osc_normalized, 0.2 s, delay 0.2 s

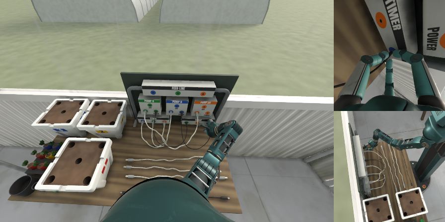R 548 -350 843, 73 -18 -66, 27 -82 51, 13, tips 0 -11 154, 16 9 153, -14 8 153. Base. Camera 107 -8 1519, 67 -7 -74, -10 -100 0

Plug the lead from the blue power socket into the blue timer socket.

[0.006, -0.001, -0.004, 0.000, 0.000, 0.000, 0.99, 0.000, 0.000, 0.000, 0.000, 0.000, 0.000, 0.000, 0.000, 0.000, 0.000, 0.000, 0.000]
